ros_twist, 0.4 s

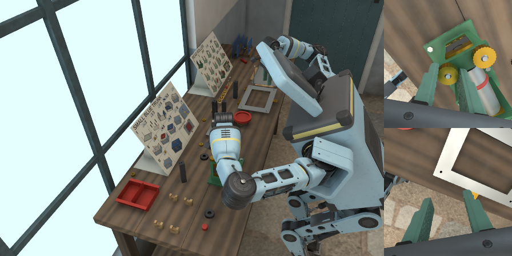R 381 -393 206, 1 1 -100, 60 -80 0, 42. L 441 214 150, 0 0 -100, 74 -67 0, 27. Base. Camera 156 1114 1083, 33 -71 -62, -93 -37 -7

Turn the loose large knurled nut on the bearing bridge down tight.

right_twist: {linear: {x: 0.000, y: 0.000, z: 0.000}, angular: {x: 0.00, y: 0.00, z: 0.00}}
right_gripper: {position: 0.042}
left_twist: {linear: {x: 0.000, y: 0.000, z: 0.002}, angular: {x: 0.03, y: -0.01, z: -1.44}}
left_gripper: {position: 0.016}
cmd_vel: {linear: {x: 0.000, y: 0.000}, angular: {z: 0.000}}
